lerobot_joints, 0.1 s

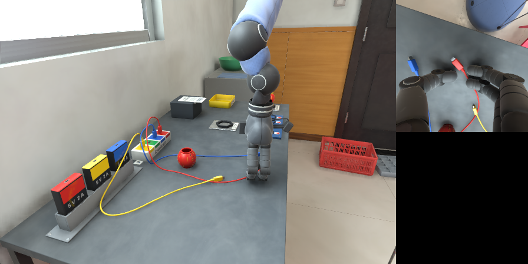R joints 74 39 -114 120 -66 -29 66, 508 -169 4, 2 -1 -100, -22 98 -2, 17, tips 0 -21 158, 15 19 160, -15 19 160. Torso joints 865. Base. Camera 456 441 397, 31 -86 -40, -95 -32 -3
{"j1.pos": 74.2, "j2.pos": 38.6, "j3.pos": -114.4, "j4.pos": 120.0, "j5.pos": -65.9, "j6.pos": -28.9, "j7.pos": 65.7, "grip.pos": 11, "thumb_x.pos": 0.0, "thumb_y.pos": -20.6, "thumb_z.pos": 158.2, "index_x.pos": 15.2, "index_y.pos": 18.6, "index_z.pos": 159.9, "middle_x.pos": -15.2, "middle_y.pos": 19.0, "middle_z.pos": 159.6, "t1.pos": 864.9, "forward.pos": 0.0, "left.pos": 0.0, "turn_left.pos": 0.0}

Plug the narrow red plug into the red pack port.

{"j1.pos": 73.9, "j2.pos": 38.5, "j3.pos": -114.4, "j4.pos": 119.7, "j5.pos": -65.6, "j6.pos": -29.1, "j7.pos": 65.4, "grip.pos": 12, "thumb_x.pos": 0.0, "thumb_y.pos": -20.6, "thumb_z.pos": 158.2, "index_x.pos": 15.2, "index_y.pos": 18.6, "index_z.pos": 160.0, "middle_x.pos": -15.2, "middle_y.pos": 19.4, "middle_z.pos": 160.0, "t1.pos": 864.9, "forward.pos": 0.0, "left.pos": 0.0, "turn_left.pos": 0.0}
